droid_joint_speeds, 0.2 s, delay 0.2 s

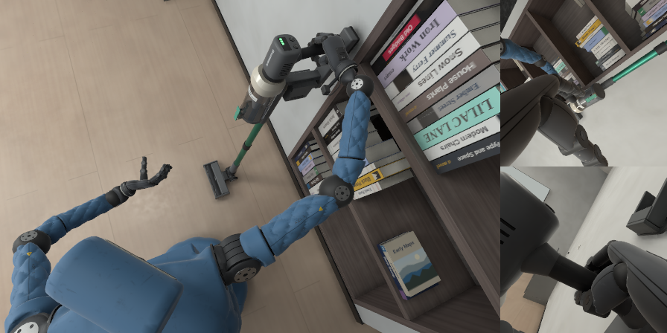R joints -20 102 48 54 141 -40 -39, 622 -698 1119, 69 13 -72, 73 -12 68, 3, tips 16 33 121, 24 52 122, 6 53 121, -13 53 119. L joints 75 20 -112 73 -127 -53 106, 572 -74 729, 74 -65 17, 67 71 -20, 96, tips 17 13 122, 29 -106 123, 6 -107 125, -18 -107 121. Torso joints 198. Camera 150 -235 1776, 25 -19 -95, -37 -93 8

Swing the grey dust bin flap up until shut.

[-0.04, 0.02, 0.02, -0.07, 0.07, -0.04, -0.05, 1.00, 0.002, 0.006, -0.004, 0.000, 0.005, 0.004, 0.000, 0.000, 0.000, 0.000, 0.000, 0.000, 0.00, 0.00, 0.00, 0.00, 0.00, 0.00, 0.00, 0.00, 0.000, 0.000, 0.000, 0.000, 0.000, 0.000, 0.000, 0.000, 0.000, 0.000, 0.000, 0.000, 0.001]
